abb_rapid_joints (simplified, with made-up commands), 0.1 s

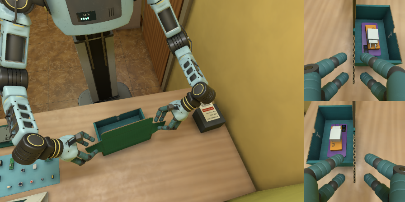R joints 33 28 -19 78 74 -93 17, 528 -178 173, 0 64 -77, 100 -2 -1, 31, tips 19 -24 131, 19 24 131, -19 24 131, -19 -24 131. L joints 35 21 -21 76 69 -93 19, 533 119 172, -3 -64 -76, -100 2 2, 19, tips 19 17 131, 19 -19 131, -19 -17 131, -19 18 132. Torso joints 756. Base. Camera 791 -126 915, -43 29 -86, 40 91 11
T_ROB_R: MoveAbsJ [32.5,28.3,-18.8,77.6,73.6,-92.7,16.9], v10, fine, tool0;
T_ROB_R: g_MoveTo 31.1;
T_ROB_R: Set_thumb [18.6,-23.7,130.5];
T_ROB_R: Set_index [18.6,23.6,131.0];
T_ROB_R: Set_middle [-18.6,23.7,130.9];
T_ROB_R: Set_ring [-18.6,-23.6,130.9];
T_ROB_L: MoveAbsJ [35.1,20.7,-21.3,75.7,68.5,-92.6,18.9], v10, fine, tool0;
T_ROB_L: g_MoveTo 19.4;
T_ROB_L: Set_thumb [18.6,16.6,131.4];
T_ROB_L: Set_index [18.6,-19.1,131.1];
T_ROB_L: Set_middle [-18.6,-17.2,131.3];
T_ROB_L: Set_ring [-18.6,17.7,131.6];
Set_torso [755.9];
Set_base [0.0,0.0,0.0];

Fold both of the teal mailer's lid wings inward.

T_ROB_R: MoveAbsJ [32.3,27.7,-19.2,77.3,73.1,-91.9,16.8], v60, fine, tool0;
T_ROB_R: g_MoveTo 23.0;
T_ROB_R: Set_thumb [18.6,-19.7,130.5];
T_ROB_R: Set_index [18.6,18.6,131.0];
T_ROB_R: Set_middle [-18.6,18.7,130.9];
T_ROB_R: Set_ring [-18.6,-18.6,130.9];
T_ROB_L: MoveAbsJ [34.8,20.2,-21.7,75.4,68.0,-91.8,18.8], v50, fine, tool0;
T_ROB_L: g_MoveTo 9.6;
T_ROB_L: Set_thumb [18.6,10.6,131.4];
T_ROB_L: Set_index [18.6,-14.1,131.1];
T_ROB_L: Set_middle [-18.6,-11.2,131.3];
T_ROB_L: Set_ring [-18.6,11.7,131.6];
Set_base [0.1,0.1,0.0];
